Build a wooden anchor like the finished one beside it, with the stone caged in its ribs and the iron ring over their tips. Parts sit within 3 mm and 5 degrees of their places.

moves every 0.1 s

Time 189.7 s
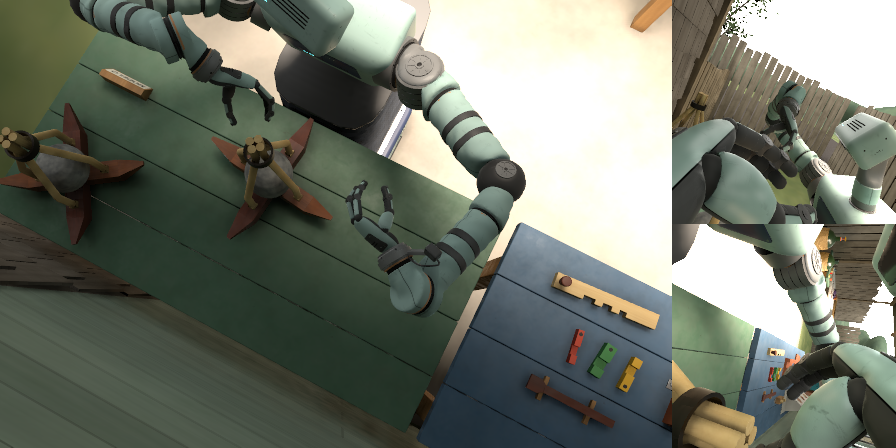C580 R456755346513571430598500518055t513506605i518573605m504573605e375751410 L516740306512520597597518485026t513480604i518441605m503442605e579754314

hold
hold
hold
hold
hold
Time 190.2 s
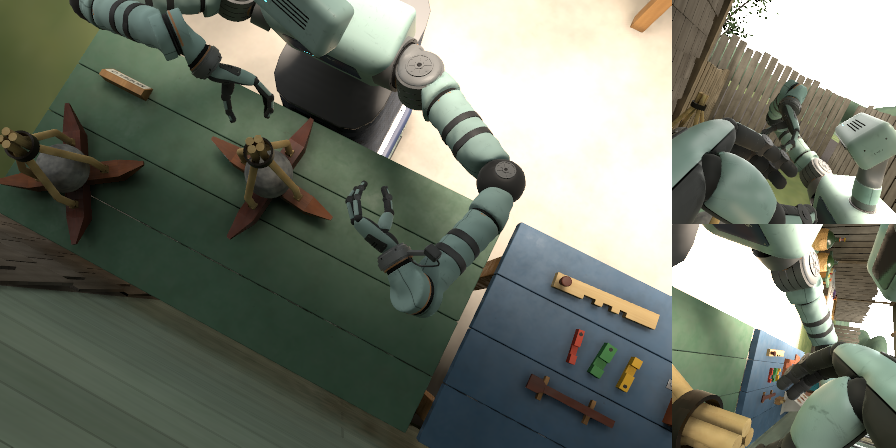C580 R456753348513571431598500518055t513506605i518573605m504573605e375751410 L516740306512520597597518485026t513480604i518441605m503442605e579754314

hold
hold
hold
hold
hold
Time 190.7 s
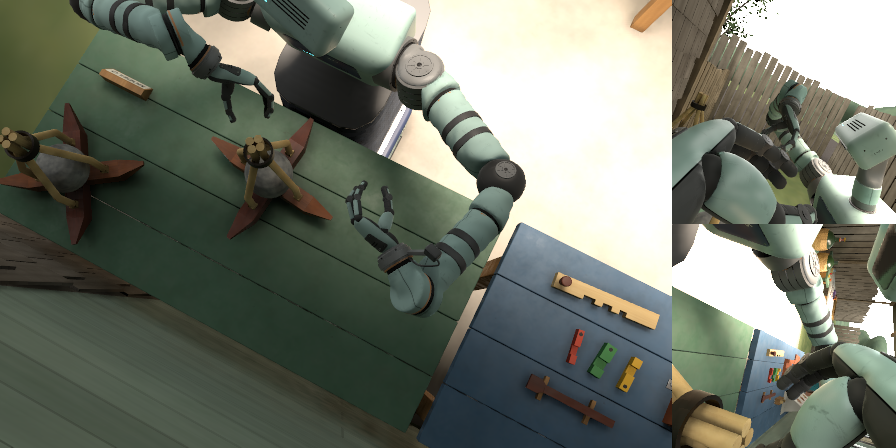C580 R456753348513571431598500518055t513506605i518573605m504573605e375751410 L516740306512520597597518485026t513480604i518441605m503442605e579754314

done
